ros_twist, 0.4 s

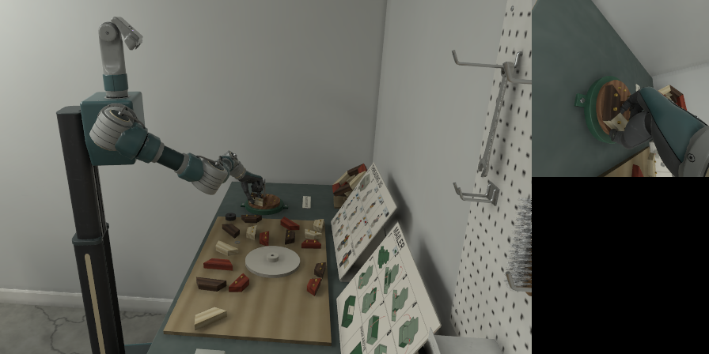R 524 252 912, 30 -27 -92, 66 75 0, 20, tips 15 23 124, 15 71 125, 7 45 63, -10 42 56, -22 41 51. Base. Camera 384 -1455 1648, 10 93 -35, 99 -11 0

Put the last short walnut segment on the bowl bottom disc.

twist: {linear: {x: -0.001, y: 0.000, z: 0.004}, angular: {x: 0.00, y: 0.00, z: 0.00}}
gripper: {position: 0.026}
thumb: {thumb_x: 0.000, thumb_y: 0.000, thumb_z: 0.000}
index: {index_x: 0.000, index_y: 0.000, index_z: 0.000}
middle: {middle_x: -0.002, middle_y: -0.003, middle_z: 0.023}
ring: {ring_x: 0.001, ring_y: -0.004, ring_z: 0.014}
little: {little_x: 0.001, little_y: -0.003, little_z: 0.011}
cmd_vel: {linear: {x: 0.000, y: 0.000}, angular: {z: 0.000}}
